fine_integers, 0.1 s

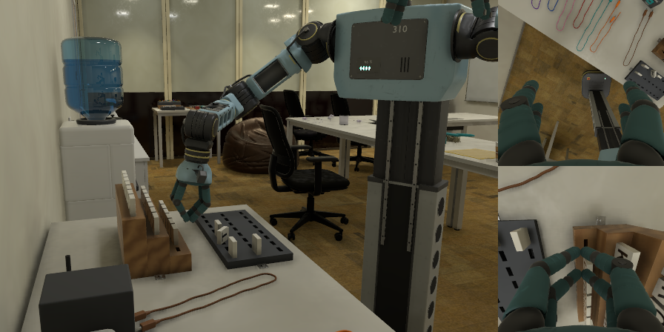R 521 -304 133, 14 -9 -99, 84 -52 17, 0, tips 19 -8 130, 19 7 130, -19 7 130, -19 -7 131. L 503 233 561, 0 0 -100, 0 -100 0, 112, tips 19 66 131, 19 -66 131, -19 -66 131, -19 66 131. Base. Camera 1219 461 468, -76 -62 -20, -64 77 1
52098,-30439,13298,26129,14526,1177,0,1892,-779,13024,1857,690,13037,-1857,748,13049,-1857,-667,13065,50342,23305,56150,-31414,-5,42,11170,1857,6610,13104,1857,-6610,13103,-1857,-6609,13103,-1857,6613,13101,0,0,0

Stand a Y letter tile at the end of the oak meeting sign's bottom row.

50516,-30521,13321,26945,13369,474,1986,1892,-1879,13124,1857,1890,13137,-1857,1948,13149,-1857,-1967,13165,50302,23295,56166,-31411,-3,50,11170,1857,6610,13104,1857,-6610,13103,-1857,-6609,13103,-1857,6613,13102,11,1,-1
